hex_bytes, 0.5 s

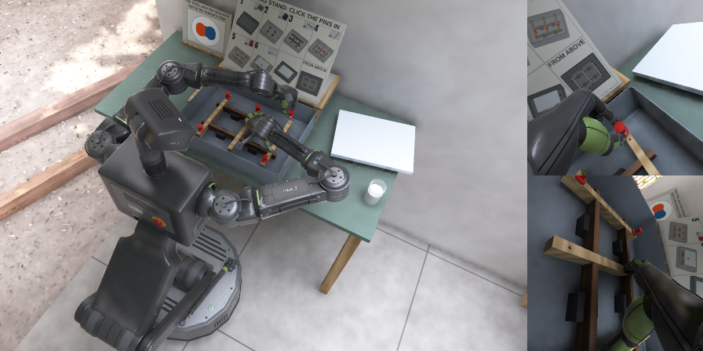R 52 1165 939, 30 94 18, -50 -1 87, 96, tips 13 -36 107, 19 129 108, 3 128 110, -13 128 108, -30 122 87. L 158 1087 999, 18 98 -9, -67 6 -74, 1, tips 15 -34 125, 16 -56 126, 7 -44 66, -10 -42 59, -22 -40 54. Base. Camera 2002, 5 84 55, 100 -6 0

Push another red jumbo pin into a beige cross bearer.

80080080080080080000081781881281B7D58138017EF8108008008008008008007D28088E8800800800FFF800800800800800800800800800800800800800800800800800800
